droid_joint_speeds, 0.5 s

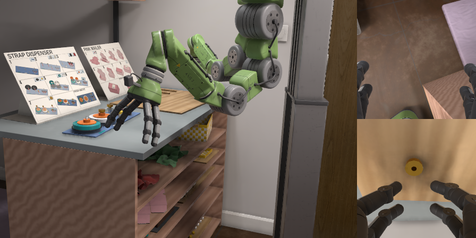R joints 58 19 30 68 119 129 85, 320 -702 59, -8 -33 -94, 97 -25 0, 39, tips 18 -27 147, 18 27 147, -18 27 147, -18 -27 147. L joints 45 -9 61 79 130 135 -130, 425 540 133, 30 30 -91, 82 -57 8, 126, tips 18 74 147, 18 -74 147, -18 -74 147, -18 74 147. Torso joints 682. Base. Camera 182 1621 449, 10 -96 -24, -99 -11 3

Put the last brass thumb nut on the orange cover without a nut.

[-0.03, -0.07, 0.04, 0.06, -0.04, 0.05, -0.02, 0.69, 0.000, 0.000, 0.000, 0.000, 0.000, 0.000, 0.000, 0.000, 0.000, 0.000, 0.000, 0.000, 0.00, 0.00, 0.00, 0.00, 0.00, 0.00, 0.00, 0.00, 0.000, 0.000, 0.000, 0.000, 0.000, 0.000, 0.000, 0.000, 0.000, 0.000, 0.000, 0.000, 0.000, 0.000, 0.000, 0.000]
